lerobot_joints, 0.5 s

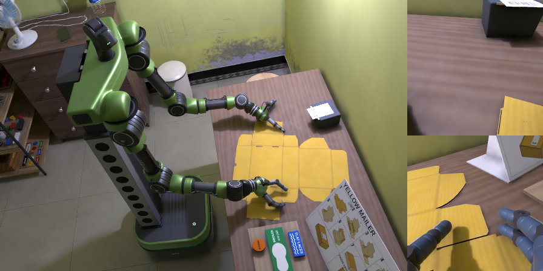R joints 13 -1 90 60 -40 44, 658 -306 784, 84 -29 -46, -35 -93 -4, 62, tips 0 -40 146, 12 39 147, -12 39 147. L joints 3 11 75 60 -43 36, 731 195 768, 88 11 -47, 10 -99 -5, 126, tips 0 104 127, 12 -103 129, -12 -103 128. Torso joints 559. Base. Camera 512 -1170 2339, -10 63 -77, 99 -3 -16
{"right_j1.pos": 13.2, "right_j2.pos": -0.9, "right_j3.pos": 90.5, "right_j4.pos": 60.3, "right_j5.pos": -40.4, "right_j6.pos": 43.7, "right_grip.pos": 49, "right_thumb_x.pos": 0.0, "right_thumb_y.pos": -40.1, "right_thumb_z.pos": 145.7, "right_index_x.pos": 11.5, "right_index_y.pos": 39.2, "right_index_z.pos": 146.9, "right_middle_x.pos": -11.5, "right_middle_y.pos": 39.1, "right_middle_z.pos": 146.9, "left_j1.pos": 2.6, "left_j2.pos": 10.9, "left_j3.pos": 74.8, "left_j4.pos": 60.4, "left_j5.pos": -42.6, "left_j6.pos": 36.4, "left_grip.pos": 100, "left_thumb_x.pos": 0.0, "left_thumb_y.pos": 103.6, "left_thumb_z.pos": 126.5, "left_index_x.pos": 11.5, "left_index_y.pos": -102.5, "left_index_z.pos": 128.5, "left_middle_x.pos": -11.5, "left_middle_y.pos": -102.6, "left_middle_z.pos": 128.5, "t1.pos": 558.6, "forward.pos": 0.0, "left.pos": 0.0, "turn_left.pos": 0.0}

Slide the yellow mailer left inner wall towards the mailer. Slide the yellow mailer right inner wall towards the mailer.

{"right_j1.pos": 19.8, "right_j2.pos": -7.0, "right_j3.pos": 96.8, "right_j4.pos": 66.1, "right_j5.pos": -54.3, "right_j6.pos": 34.9, "right_grip.pos": 50, "right_thumb_x.pos": 0.0, "right_thumb_y.pos": -39.9, "right_thumb_z.pos": 145.8, "right_index_x.pos": 11.5, "right_index_y.pos": 39.5, "right_index_z.pos": 147.0, "right_middle_x.pos": -11.5, "right_middle_y.pos": 39.5, "right_middle_z.pos": 147.0, "left_j1.pos": 0.8, "left_j2.pos": -4.9, "left_j3.pos": 92.9, "left_j4.pos": 53.2, "left_j5.pos": -37.0, "left_j6.pos": 45.8, "left_grip.pos": 100, "left_thumb_x.pos": 0.0, "left_thumb_y.pos": 104.1, "left_thumb_z.pos": 126.4, "left_index_x.pos": 11.5, "left_index_y.pos": -102.3, "left_index_z.pos": 128.2, "left_middle_x.pos": -11.5, "left_middle_y.pos": -102.3, "left_middle_z.pos": 128.2, "t1.pos": 558.3, "forward.pos": 0.1, "left.pos": -0.1, "turn_left.pos": 0.0}
